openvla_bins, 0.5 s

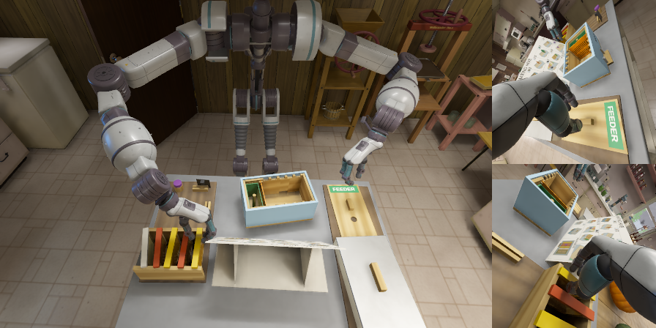R -164 246 904, -1 86 52, 100 1 -1, 25, tips 21 35 154, 30 81 155, 6 80 154. L 430 52 1046, 14 82 56, 88 -37 31, 31, tips 21 -32 153, 30 -84 155, 6 -84 154. Base. Camera 954, 0 -68 -73

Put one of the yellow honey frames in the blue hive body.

128 131 131 128 128 127 38 129 133 128 128 124 128 128 124 128 128 128 128 128 128 128 66 128 128 128 128 128 128 128 128 128 128 128 128
